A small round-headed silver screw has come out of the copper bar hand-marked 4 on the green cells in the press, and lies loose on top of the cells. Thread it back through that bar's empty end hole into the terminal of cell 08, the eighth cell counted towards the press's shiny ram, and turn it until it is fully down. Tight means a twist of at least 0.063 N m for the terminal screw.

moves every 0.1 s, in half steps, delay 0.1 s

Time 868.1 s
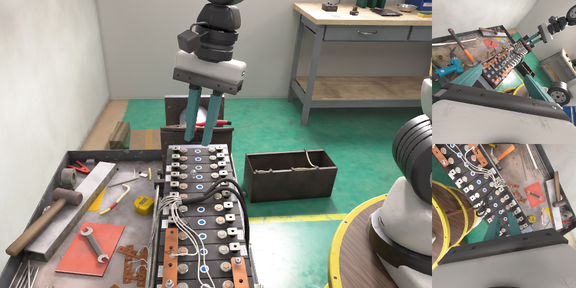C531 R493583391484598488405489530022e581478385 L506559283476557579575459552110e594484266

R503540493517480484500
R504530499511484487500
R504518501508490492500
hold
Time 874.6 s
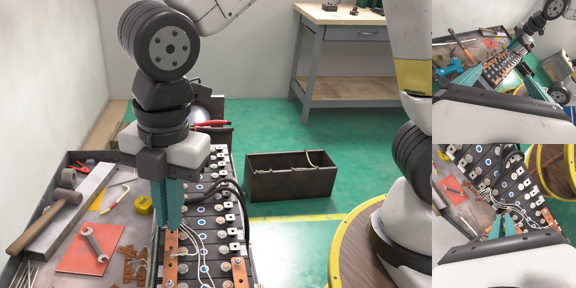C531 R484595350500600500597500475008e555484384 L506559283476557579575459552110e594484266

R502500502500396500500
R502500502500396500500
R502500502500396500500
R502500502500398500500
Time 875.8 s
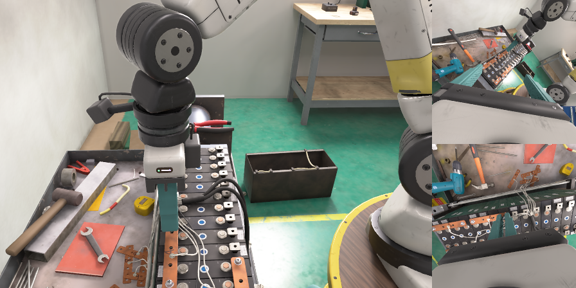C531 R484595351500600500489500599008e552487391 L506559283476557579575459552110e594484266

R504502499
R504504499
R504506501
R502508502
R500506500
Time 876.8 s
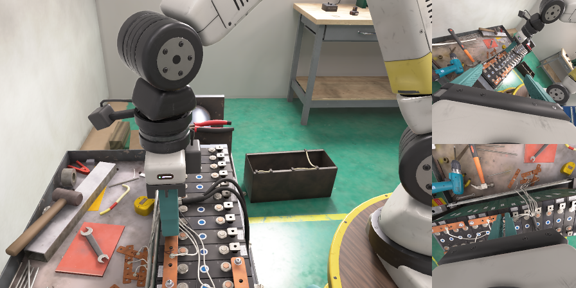C531 R485597351500600500489500599008e551488391 L506559283476557579575459552110e594484266

hold
R502502502
R502504500
R502506500
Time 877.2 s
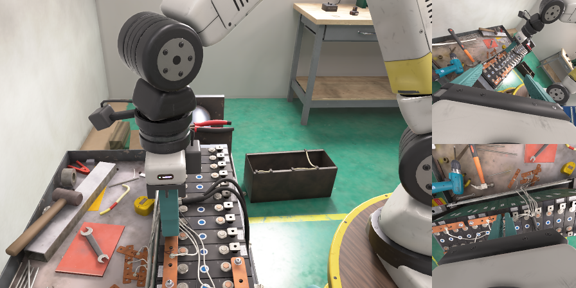C531 R485598351500600500489500599008e551488391 L506559283476557579575459552110e594484266

R502506500
hold
hold
hold
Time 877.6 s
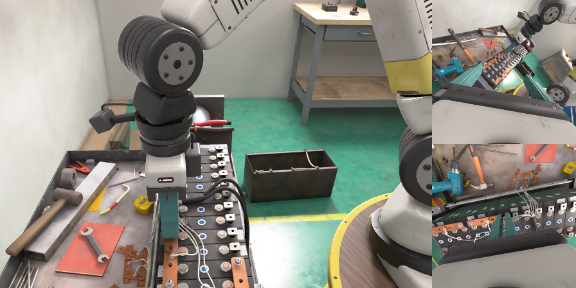C531 R485599351500600501489499599008e550488392 L506559283476557579575459552110e594484266

R502502500498546500500
R502502500498592500500
R502502500500608500500
R502502500500612500500
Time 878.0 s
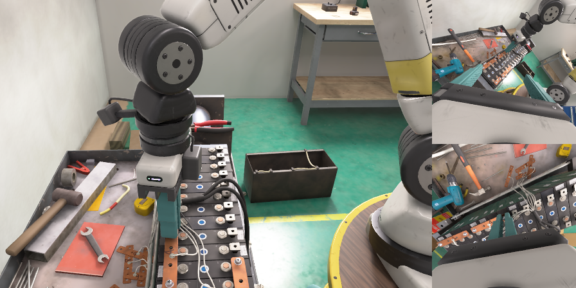C531 R485599351500600500512500599008e551487390 L506559283476557579575459552110e594484266

R502502500498612502500
R504502499498612502500
R504502499500612500500
R504502499500612500500
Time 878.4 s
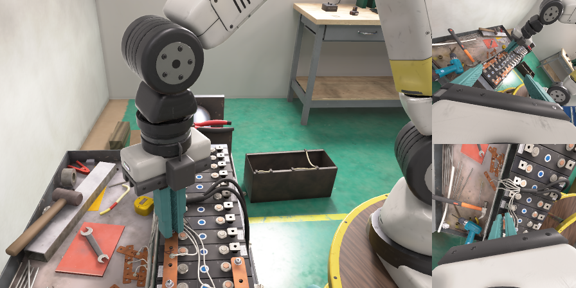C531 R485599351500600500587500549008e553486386 L506559283476557579575459552110e594484266

R504502499500612500500
R502502500498612500500
R502502500498612500500
R502502500500612502500
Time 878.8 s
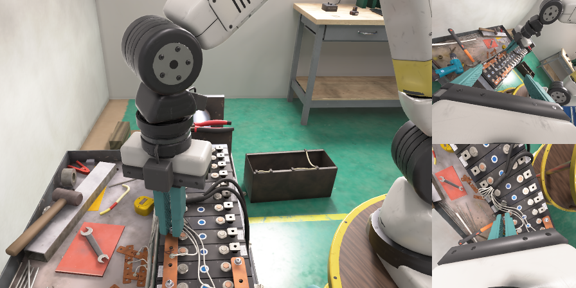C531 R485599351500600500595500468008e553485383 L506559283476557579575459552110e594484266

R502502498500612502500
R502502498500612500500e497500495
R502502498500610500500e495502497
R502502500498610500500
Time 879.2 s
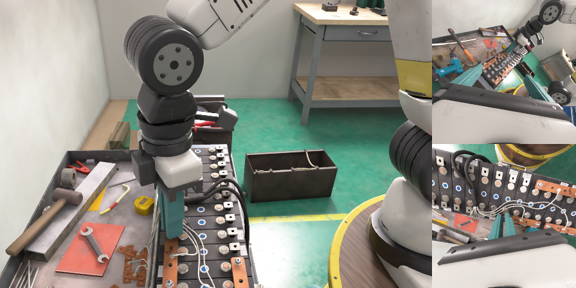C531 R485599351500600500540500408008e554484381 L506559283476557579575459552110e594484266

R502502500498612502500
R502502500500612502500
R502502500500612500500
R502502500500612500500
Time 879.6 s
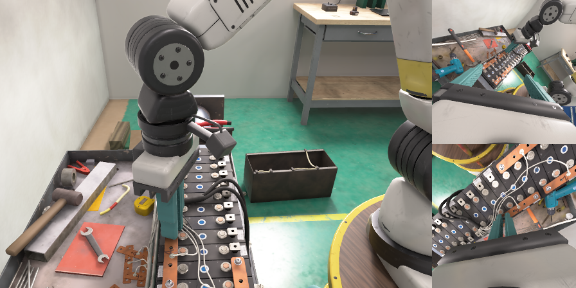C531 R485599351500600500459500409008e555484379 L506559283476557579575459552110e594484266

R502502500500612500500
R502500500500612500500
R502500500500612500500
R502500500500612500500
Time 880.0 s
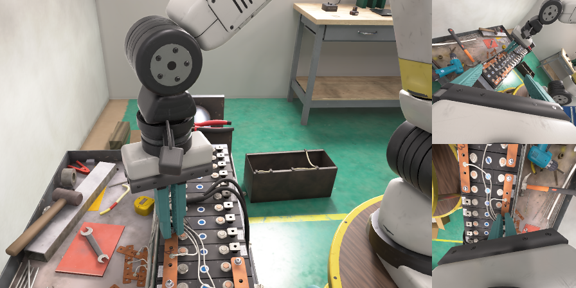C531 R485599350500600500405500469008e555483377 L506559283476557579575459552110e594484266

R502500500500610500500
R502500500500602500500
R502500500500564500500
R502500500500524500500
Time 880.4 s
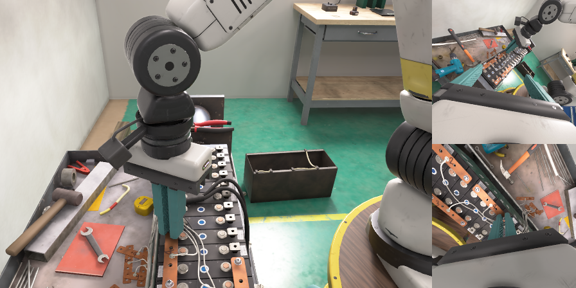C531 R485599350500600500412500548008e555483374 L506559283476557579575459552110e594484266

hold
hold
R502500500498500500510
R502500500498500500507
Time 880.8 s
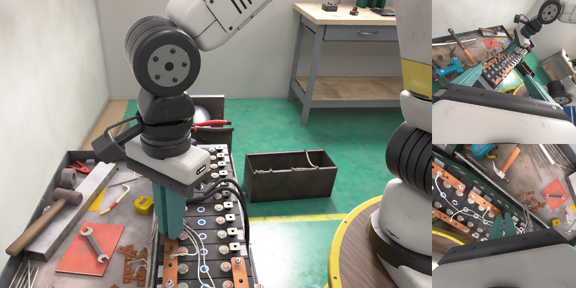C531 R485599351500600501418500557008e555483374 L506559283476557579575459552110e594484266

hold
hold
hold
hold
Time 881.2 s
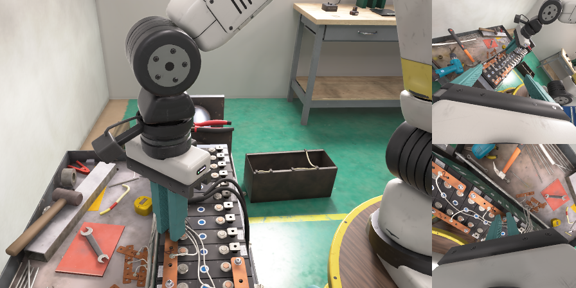C531 R485599350500600500418500557015e555483374 L506559283476557579575459552110e594484266

R502498502500492500500
R502498502500454500500
R502500502500412500500
R502500502500394500500
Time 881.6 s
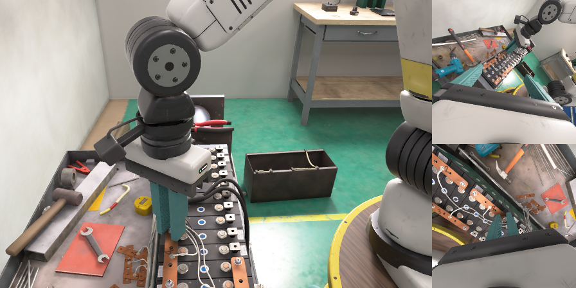C531 R485599350500600500410500544015e555483374 L506559283476557579575459552110e594484266

R502498502500390500500
R502498502500390500500
R502498500500390500500e491504514
R502500500500390500500
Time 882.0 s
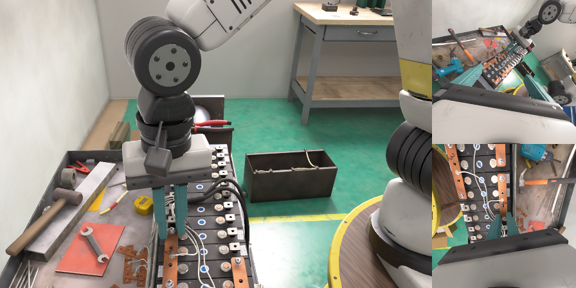C531 R485599350500600500403500474015e555483376 L506559283476557579575459552110e594484266

R500500502500390500500
R502500502500390500500
R502498502500390500500
R502498502500390500500
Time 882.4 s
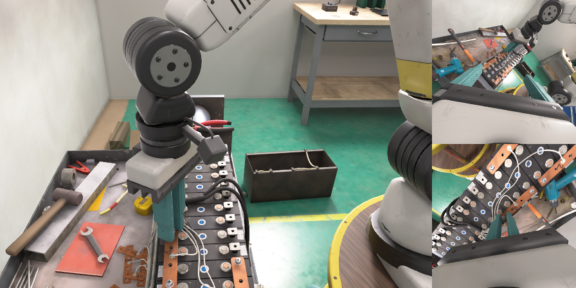C531 R485599350500600500454500411015e554484379 L506559283476557579575459552110e594484266

R502498500500390500500
R502500500500390500500
R502500502500390500500
R502500502500390500500
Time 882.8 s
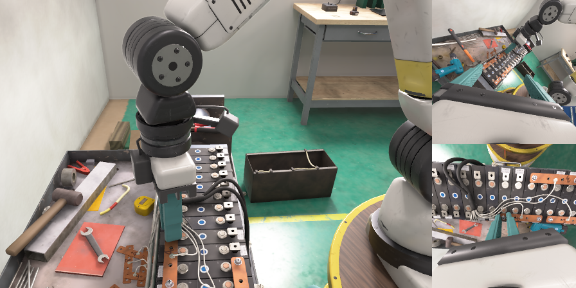C531 R485599350500600500545500410015e554484381 L506559283476557579575459552110e594484266

R502498502500390500500
R502498502500390500500
R502498502500390500500e492506518
R502500502500390500500
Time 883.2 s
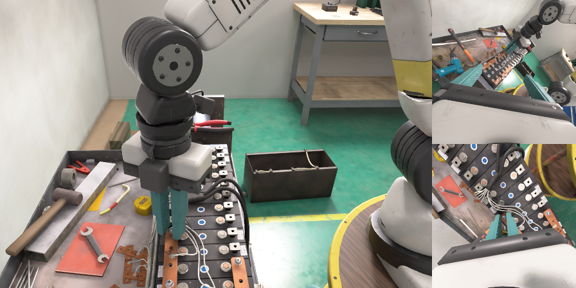C531 R485599351500600500596500473015e553485383 L506559283476557579575459552110e594484266

R502500502500390500500
R502498500500390500500
R502498500500390500500
R502498502500390500500
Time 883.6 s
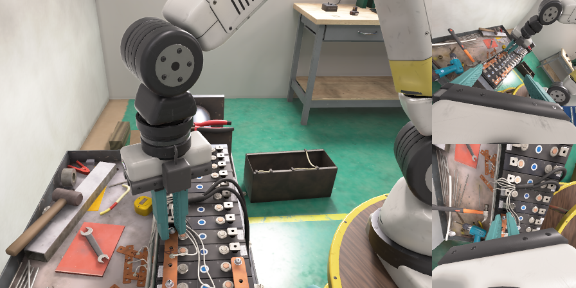C531 R485599351500600500584500554015e552486387 L506559283476557579575459552110e594484266

R502500502500390500500
R502500500498390500500
R502498500498398500500
R502498502500436500500
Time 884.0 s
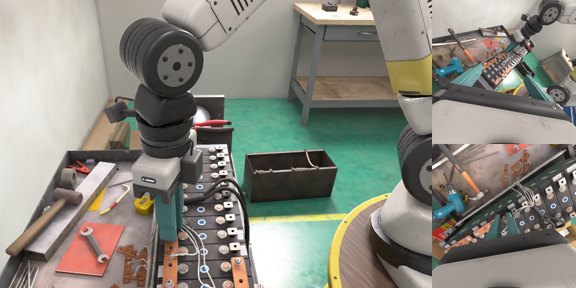C531 R485599351500600500517500599015e551487390 L506559283476557579575459552110e594484266

Re492506510
hold
hold
R502498500500500500485
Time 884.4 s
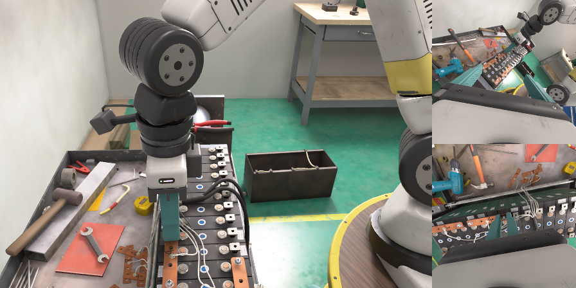C531 R485599351500600500488500599015e550488392 L506559283476557579575459552110e594484266

hold
hold
hold
hold
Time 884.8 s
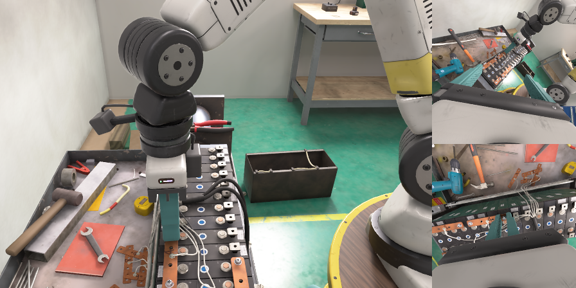C531 R485599351500600500488500599015e550488392 L506559283476557579575459552110e594484266

hold
R502498500500508502500
R502498500500546502500
R502498500498588500500
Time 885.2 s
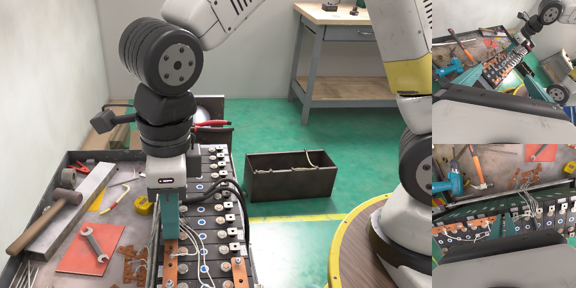C531 R485599351500600500491500600008e550488392 L506559283476557579575459552110e594484266

R502500500498606500500
R502500500500610500500
R502498500500610500500
R502498500500610500500
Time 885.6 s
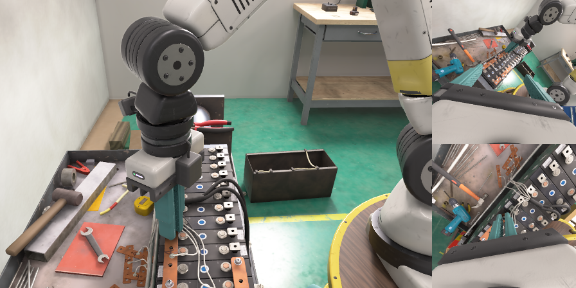C531 R485599351500600500551500586008e552486388 L506559283476557579575459552110e594484266

R502498500500610500500
R502498500500610500500
R502498500500610500500
R502498500500610500500
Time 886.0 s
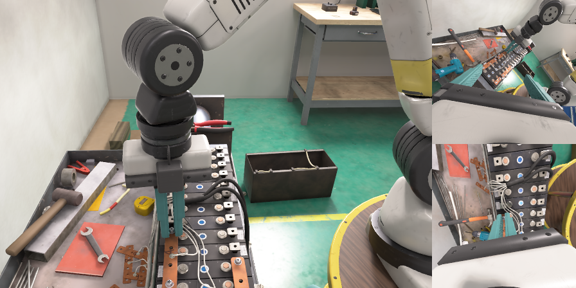C531 R485599351500600500598500519008e553485384 L506559283476557579575459552110e594484266

R502498500500610500500
R502498500500610500500
R502498500500610500500
R502498500500610500500
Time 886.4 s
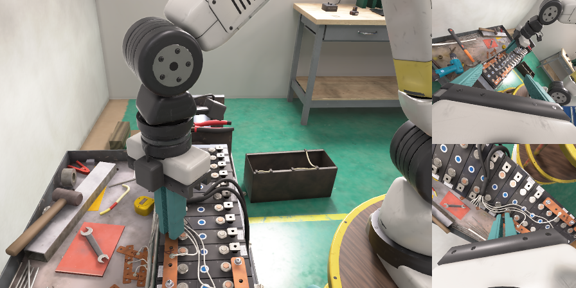C531 R485599351500600500574500432008e554485382 L506559283476557579575459552110e594484266

R502498500500610500500
R500498500500612500500e497500497
R500498500500612502500
R500498500498610502500
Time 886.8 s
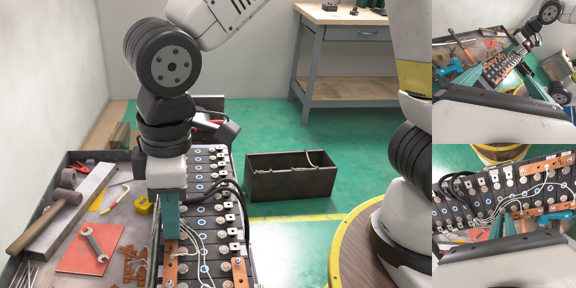C531 R485599351500600500499500400008e554484380 L506559283476557579575459552110e594484266

R500498500498610500500
R500498500500610500500
R500498500500610502500
R500498500500610502500
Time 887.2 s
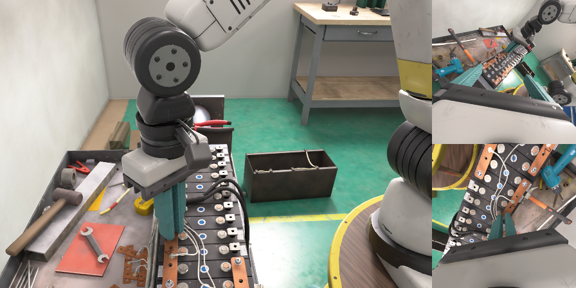C531 R485599351501600500425500434008e554484378 L506559283476557579575459552110e594484266

R502498500500610500500
R502498502500610500500
R502498502500610502500
R502498502500604502500
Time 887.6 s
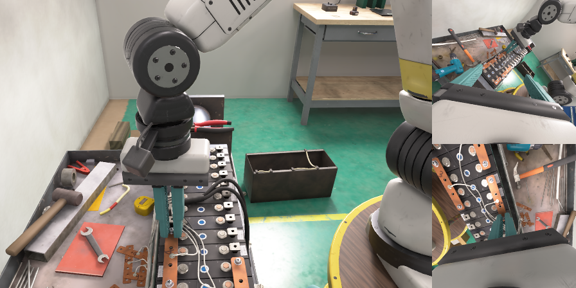C531 R485599351500600500401500511008e555483375 L506559283476557579575459552110e594484266

R502498502500564500500
R502498502500522500500
hold
hold
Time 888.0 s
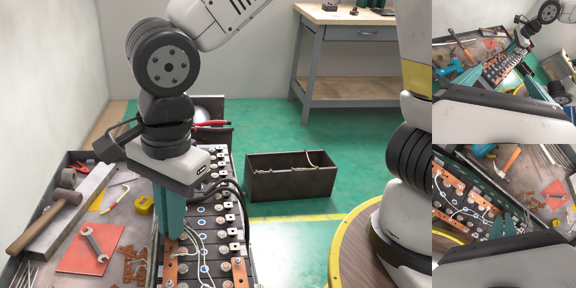C531 R485599351500600500418500557008e555483374 L506559283476557579575459552110e594484266

hold
hold
hold
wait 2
R502498502500500500510
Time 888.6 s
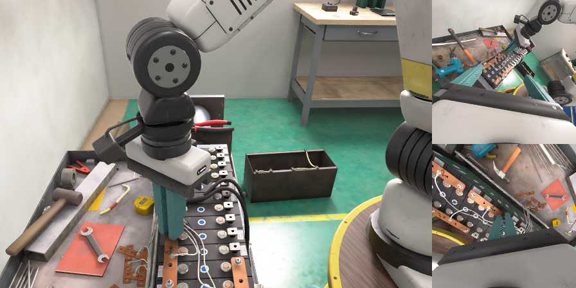C531 R485599351500600500418500557008e555483374 L506559283476557579575459552110e594484266

R502498502500500500506
hold
hold
hold
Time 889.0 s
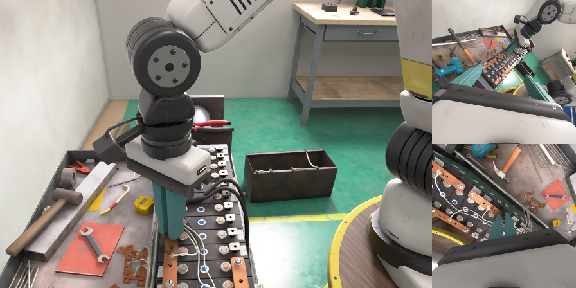C531 R485599351500600500418500557009e555483374 L506559283476557579575459552110e594484266

hold
R502498502500476500500
R502498502500432500500
R502500500500400500500
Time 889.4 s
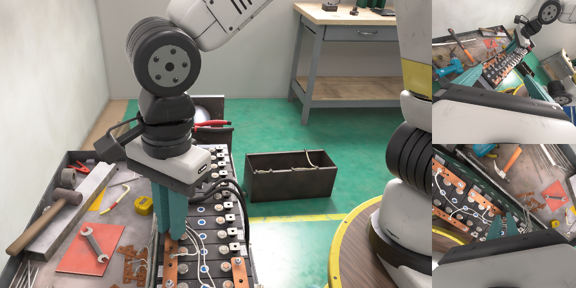C531 R485599351500600500414500551014e556483374 L506559283476557579575459552110e594484266

R502500500500390500500
R502498502500390500500
R502498502500390500500e491504516
R502500500500390500500
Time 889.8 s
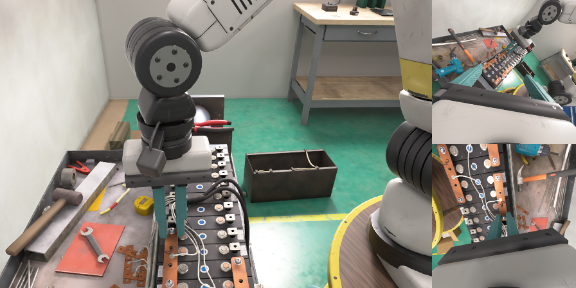C531 R485599351500600500403500474014e555483376 L506559283476557579575459552110e594484266

R500500502500390500500
R502498500500390500500
R502498502500390500500
R502498502500390500500
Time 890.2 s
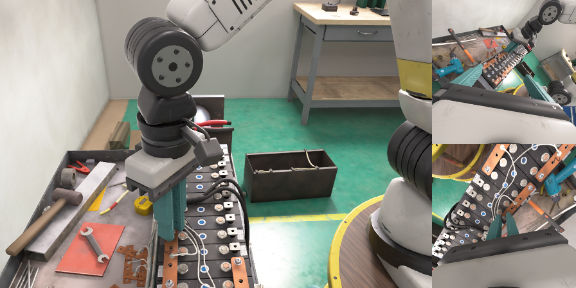C531 R485599351500600500454500411014e555484379 L506559283476557579575459552110e594484266

R502500502500390500500
R502500500500390500500
R502498500500390500500
R502498500500390500500
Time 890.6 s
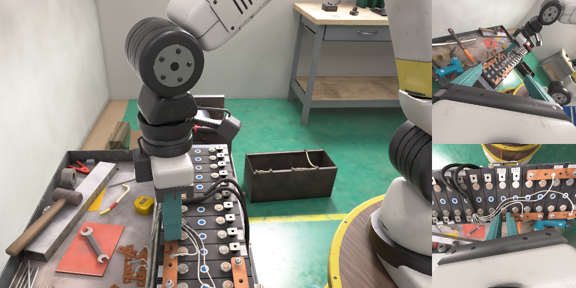C531 R485599351500600500535500406014e554484381 L506559283476557579575459552110e594484266

R502500502500390500500
R502500502502390500500
R502498502502390500500
R502498500500390500500e490508519
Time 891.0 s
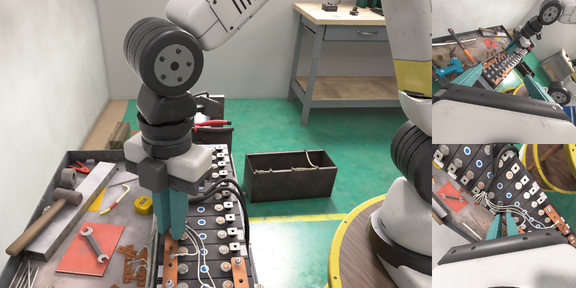C531 R485599351500600500589500454014e553485383 L506559283476557579575459552110e594484266

R502498502500390500500
R502500502500390500500
R502500500500390500500
R502498502500392500500
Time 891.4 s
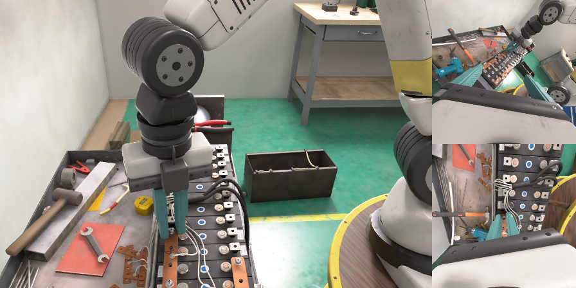C531 R485599351500600500589500545014e552486386 L506559283476557579575459552110e594484266

R502498502500392500500
R502500500500390500500
R502500500500390500500
R502498502498414500500
